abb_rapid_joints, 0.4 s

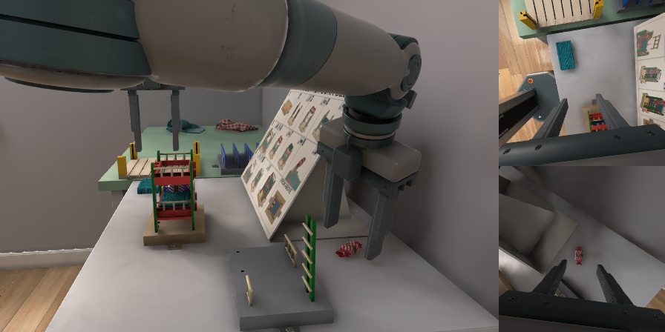R joints 79 30 -87 69 -85 70 9, 749 -150 850, 6 33 -94, 47 -84 -27, 72. L joints 90 44 -92 134 88 -88 0, 437 178 933, 0 -1 -100, 100 0 0, 68. Torso joints 688. Base. Camera 527 -668 1085, 13 96 -23, 99 -13 0
T_ROB_R: MoveAbsJ [79.1,29.8,-86.6,69.5,-84.9,70.0,9.1], vmax, fine, tool0;
T_ROB_R: g_MoveTo 72.2;
T_ROB_L: MoveAbsJ [90.2,44.4,-92.0,134.4,88.5,-88.3,-0.1], vmax, fine, tool0;
T_ROB_L: g_MoveTo 67.5;
Set_torso [687.6];
Set_base [0.0,0.0,0.0];

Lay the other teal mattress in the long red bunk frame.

T_ROB_R: MoveAbsJ [79.2,30.4,-86.9,69.2,-84.0,70.2,28.5], vmax, fine, tool0;
T_ROB_L: MoveAbsJ [85.6,61.9,-96.6,139.0,80.5,-84.6,-12.4], vmax, fine, tool0;
Set_base [0.1,-0.1,0.0];
